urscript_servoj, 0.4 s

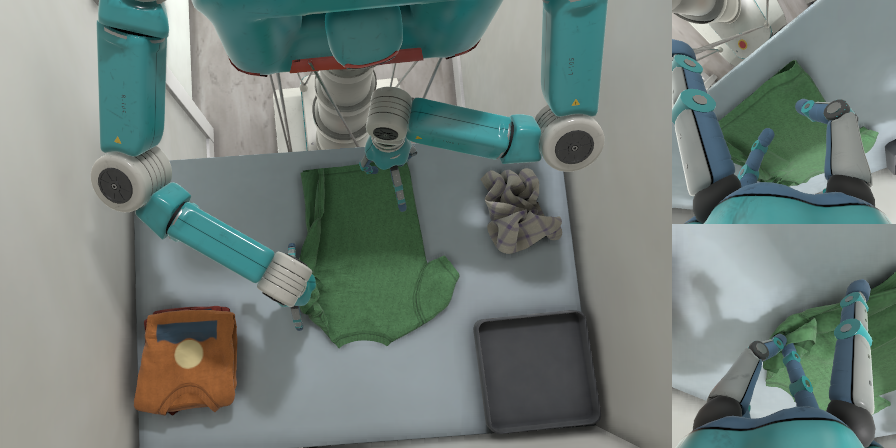R joints 47 28 -57 82 52 -86 -35, 470 -151 851, 5 0 -100, 0 100 0, 0, tips 0 -5 125, 82 0 119, 0 4 127, -75 0 122. L joints 49 19 -85 119 40 -100 26, 247 56 869, 17 6 -98, -18 98 3, 38, tips 0 26 123, 96 0 108, 0 -26 123, -96 0 108. Torso joints 553. Base. Camera 493 -74 1932, -13 1 -99, 10 99 0
servoj([0.8202, 0.4875, -0.9945, 1.4387, 0.9023, -1.4926, -0.6151]) # right
rq_move(255) # right
set_thumb([0.000, -0.005, 0.125]) # right
set_index([0.082, 0.000, 0.119]) # right
set_middle([0.000, 0.004, 0.127]) # right
set_ring([-0.075, 0.000, 0.122]) # right
servoj([0.8576, 0.3393, -1.4867, 2.0754, 0.6969, -1.7518, 0.4553]) # left
rq_move(177) # left
set_thumb([0.000, 0.026, 0.123]) # left
set_index([0.096, 0.000, 0.108]) # left
set_middle([0.000, -0.026, 0.123]) # left
set_ring([-0.096, 0.000, 0.108]) # left
set_torso([0.553])
set_base([0.000, 0.000, 0.0000])

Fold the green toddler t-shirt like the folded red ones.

servoj([0.8267, 0.4913, -0.9885, 1.4543, 0.9095, -1.5094, -0.6071]) # right
rq_move(254) # right
set_thumb([0.000, 0.032, 0.090]) # right
set_index([0.086, 0.000, 0.117]) # right
set_middle([0.000, -0.048, 0.068]) # right
rq_move(178) # left
set_index([0.097, 0.000, 0.108]) # left
set_ring([-0.095, 0.000, 0.109]) # left
